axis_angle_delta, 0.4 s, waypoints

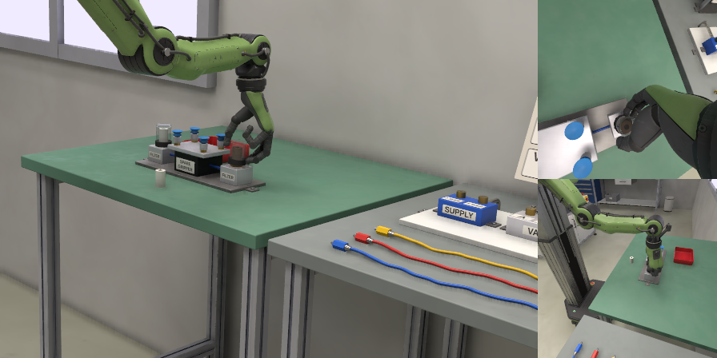R 582 -171 926, -32 45 -83, 50 -67 -55, 46, tips 15 20 124, 24 82 126, 6 81 125, -10 42 61. Base. Camera -865 -1447 1354, 75 61 -25, 64 -77 4

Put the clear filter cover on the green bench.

position: 0.0 0.0 0.1; rotation: -0.02 -0.98 -0.20 15.3; gripper: 5.6; thumb: 0.0 -0.8 0.0; index: 0.0 0.1 0.0; middle: 0.0 0.1 0.0; ring: 0.0 -0.1 0.5
base: 0.0 0.0 0.0
